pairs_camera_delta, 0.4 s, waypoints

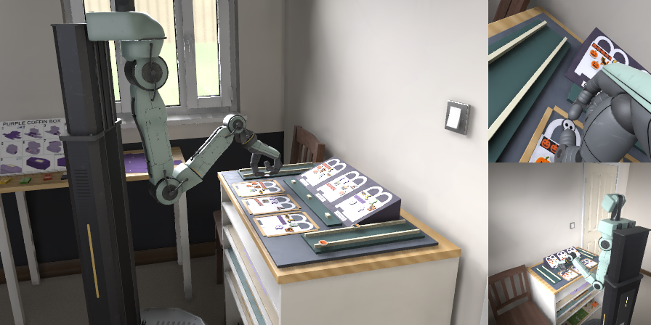R 92 56 1754, 5 95 31, 97 -12 20, 7, tips 22 37 129, 24 73 130, 8 52 83, -13 49 74. Base. Camera 619, -2 -95 -30

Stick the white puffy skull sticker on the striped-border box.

position x=+2 y=+50 z=-156 rotation rx=-0.5 ry=-0.4 rz=+0.9 grip=-3 thumb thumb_x=+0 thumb_y=+1 thumb_z=-1 index index_x=+0 index_y=-2 index_z=-1 middle middle_x=+0 middle_y=+0 middle_z=+0 ring ring_x=+0 ring_y=+0 ring_z=+1 | base forward=+0 left=+0 turn_left=+0.0
